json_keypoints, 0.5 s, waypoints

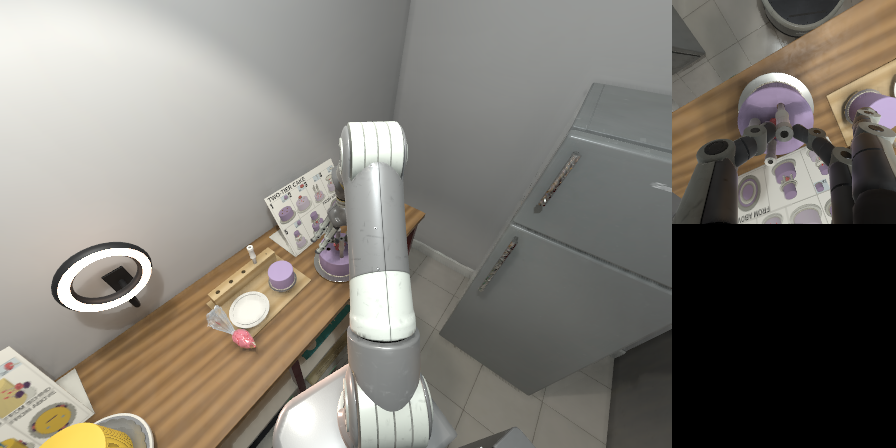R 596 -243 208, 1 5 -100, 18 98 5, 18, tips 0 -22 175, 30 102 174, 0 20 177, -30 102 174. Base. Camera 11 116 962, 62 -35 -70, -50 -87 0
{"arm": {"points": [594.9, -248.9, 327.5, 592.0, -262.0, 206.8, 599.0, -224.4, 208.6], "thumb": [0.0, -22.0, 175.1], "index": [30.3, 102.2, 173.8], "middle": [0.0, 19.5, 177.1], "ring": [-30.3, 102.2, 173.8]}, "base": [0.0, 0.0, 0.000]}

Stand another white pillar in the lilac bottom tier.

{"arm": {"points": [594.2, -248.9, 280.6, 593.1, -254.8, 160.2, 597.4, -231.6, 161.3], "thumb": [0.0, -12.3, 171.8], "index": [30.3, 108.3, 169.6], "middle": [0.0, 4.1, 172.0], "ring": [-30.3, 108.3, 169.6]}}
